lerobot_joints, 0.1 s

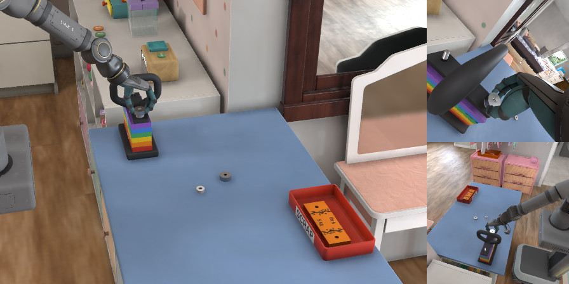R joints -72 31 -45 115 -2 12 39, 476 207 147, 0 0 -100, 100 -2 0, 24, tips 13 21 104, 20 58 105, 5 58 105. Torso joints 554. Base. Camera 209 -1489 1081, 23 82 -52, 96 -26 2
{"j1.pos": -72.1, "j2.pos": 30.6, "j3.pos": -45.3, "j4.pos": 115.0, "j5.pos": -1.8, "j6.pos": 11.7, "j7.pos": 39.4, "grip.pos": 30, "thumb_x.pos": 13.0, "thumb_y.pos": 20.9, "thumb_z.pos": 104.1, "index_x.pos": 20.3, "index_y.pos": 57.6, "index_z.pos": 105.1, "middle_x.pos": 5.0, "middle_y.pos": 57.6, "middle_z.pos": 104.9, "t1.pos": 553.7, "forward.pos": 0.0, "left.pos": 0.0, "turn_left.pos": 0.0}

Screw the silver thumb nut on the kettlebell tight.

{"j1.pos": -79.8, "j2.pos": 36.7, "j3.pos": -52.8, "j4.pos": 112.2, "j5.pos": 1.5, "j6.pos": 18.3, "j7.pos": 49.9, "grip.pos": 11, "thumb_x.pos": 14.0, "thumb_y.pos": 37.3, "thumb_z.pos": 99.6, "index_x.pos": 18.8, "index_y.pos": 48.1, "index_z.pos": 102.6, "middle_x.pos": 4.9, "middle_y.pos": 49.2, "middle_z.pos": 102.0, "t1.pos": 553.7, "forward.pos": 0.1, "left.pos": 0.0, "turn_left.pos": 0.0}
